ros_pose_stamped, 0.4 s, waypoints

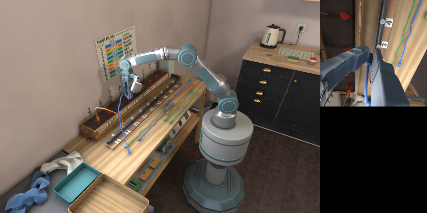R 673 81 204, -1 2 -100, -89 45 2, 12. Base. Camera 170 1177 1001, 21 -78 -60, -97 -25 -1
pose: {position: {x: 0.6731, y: 0.0810, z: 0.2040}, orientation: {x: -0.523, y: 0.852, z: 0.009, w: 0.001}}
gripper: {position: 0.0122}
base: {forward: 0.0000, left: 0.0000, turn_left: 0.000}

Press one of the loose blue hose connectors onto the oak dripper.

pose: {position: {x: 0.7477, y: 0.1467, z: 0.1952}, orientation: {x: -0.490, y: 0.856, z: 0.089, w: 0.138}}
gripper: {position: 0.0000}
base: {forward: 0.0000, left: -0.0001, turn_left: 0.000}
